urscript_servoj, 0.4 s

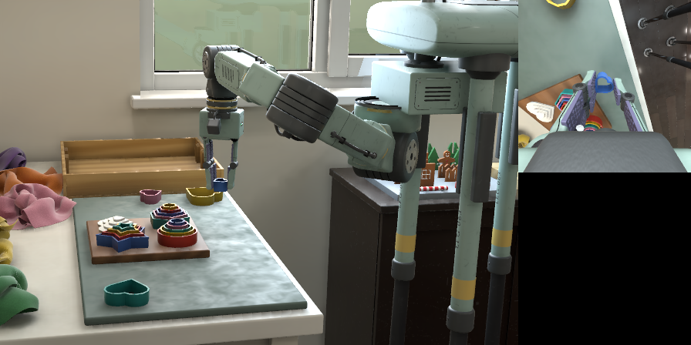R joints -48 110 69 128 -119 -93 29, 537 -128 110, 0 0 -100, -91 41 0, 28. Torso joints 618. Base. Camera 872 1527 547, -24 -94 -24, -97 24 2
servoj([-0.8380, 1.9208, 1.2058, 2.2399, -2.0702, -1.6226, 0.5081])
rq_move(196)
set_torso([0.618])
set_base([0.000, 0.000, 0.0000])

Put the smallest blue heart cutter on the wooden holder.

servoj([-0.8259, 1.9216, 1.2744, 2.1113, -2.0219, -1.6340, 0.0055])
rq_move(208)
